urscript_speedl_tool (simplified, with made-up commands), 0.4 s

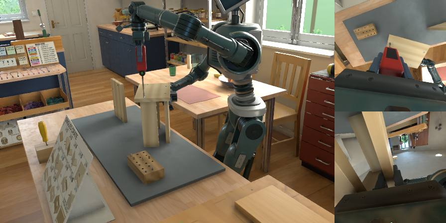R -30 548 1509, -2 0 -100, 100 0 -2, 18. L -134 279 1364, -3 100 -2, 0 2 100, 42. Base. Camera 737, -2 37 93, 100 5 0

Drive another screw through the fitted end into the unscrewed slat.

right: speedl(in_tool([0.000, 0.000, 0.000, 0.00, 0.00, 0.00]), a=5)
right: rq_move(255)
left: speedl(in_tool([0.000, -0.003, 0.016, 0.06, 0.00, 0.01]), a=5)
left: rq_move(181)
set_base([0.000, 0.000, 0.000])
